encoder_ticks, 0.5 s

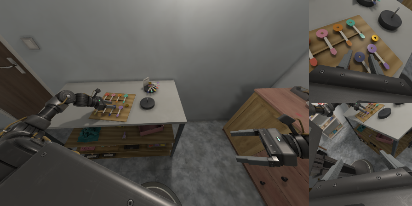R joints 52 65 -39 131 -62 28 -96, 381 -202 247, -6 83 -56, 97 -9 -24, 110. L joints 3 61 4 86 -58 1 -133, 520 534 48, 63 -38 -68, -51 -86 0, 49. Torso joints 753. Camera 125 29 630, 65 25 -72, 36 -93 0
2642,2784,1608,3536,1341,2361,961,110,2083,2740,2097,3027,1390,2063,529,49,753

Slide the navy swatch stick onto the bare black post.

2641,2785,1608,3537,1342,2361,961,110,2093,2725,2074,3003,1407,2065,497,43,753
